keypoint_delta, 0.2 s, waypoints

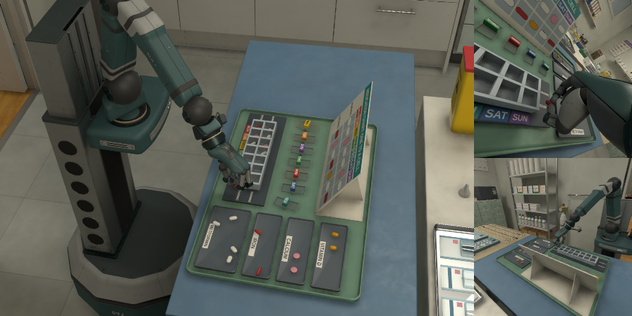R -42 1240 1137, -2 99 -16, 77 -9 -63, 0, tips 18 34 106, 19 53 108, 7 44 65. Base. Camera 1275, -2 70 71, 100 3 0

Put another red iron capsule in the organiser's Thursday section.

R472500543498499500498499500t500501498i501496498m500500501 B500500500
